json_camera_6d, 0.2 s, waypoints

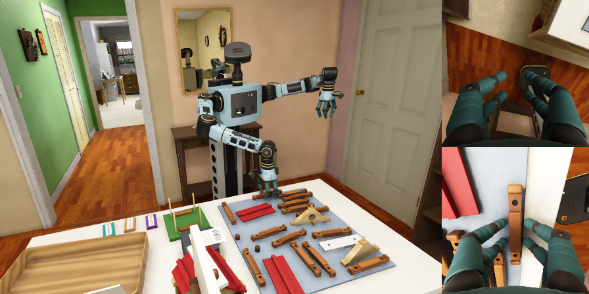R 218 217 1212, 6 93 36, -30 -33 90, 27, tips 19 -22 131, 19 21 131, -19 21 131, -19 -21 131. L 581 -179 1430, 5 93 35, -84 24 -50, 27, tips 19 22 131, 19 -22 131, -19 -22 131, -19 22 131. Base. Camera 674, -5 -93 -36
{"right": {"position": [0.218, 0.217, 1.212], "rotation": [-0.953, 0.158, -0.260, -0.299, -0.325, 0.897], "gripper": 0.027, "thumb": [0.019, -0.022, 0.131], "index": [0.019, 0.021, 0.131], "middle": [-0.019, 0.021, 0.131], "ring": [-0.019, -0.021, 0.131]}, "left": {"position": [0.581, -0.179, 1.430], "rotation": [0.547, 0.269, -0.793, -0.835, 0.237, -0.496], "gripper": 0.027, "thumb": [0.019, 0.022, 0.131], "index": [0.019, -0.022, 0.131], "middle": [-0.019, -0.022, 0.131], "ring": [-0.019, 0.022, 0.131]}, "base": [0.000, 0.000, 0.000]}

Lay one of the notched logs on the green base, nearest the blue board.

{"right": {"position": [0.218, 0.217, 1.211], "rotation": [-0.953, 0.158, -0.260, -0.299, -0.325, 0.897], "gripper": 0.017, "thumb": [0.019, -0.017, 0.131], "index": [0.019, 0.016, 0.131], "middle": [-0.019, 0.016, 0.131], "ring": [-0.019, -0.016, 0.131]}, "left": {"position": [0.581, -0.179, 1.429], "rotation": [0.547, 0.269, -0.793, -0.835, 0.238, -0.496], "gripper": 0.027, "thumb": [0.019, 0.022, 0.131], "index": [0.019, -0.022, 0.131], "middle": [-0.019, -0.022, 0.131], "ring": [-0.019, 0.022, 0.131]}, "base": [0.000, 0.000, 0.000]}
